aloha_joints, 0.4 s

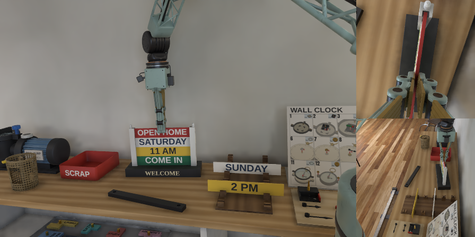R joints 43 47 87 0 45 128, 667 -598 197, 0 0 -100, 15 -99 0, 4. Torso joints 219. Camera 258 482 463, 29 -94 -20, -96 -29 -5
[0.754, 0.827, 1.524, 0.001, 0.791, 2.233, 0.03, 0.219]

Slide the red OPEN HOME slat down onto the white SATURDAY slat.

[0.754, 0.827, 1.524, 0.001, 0.791, 2.232, 0.13, 0.219]
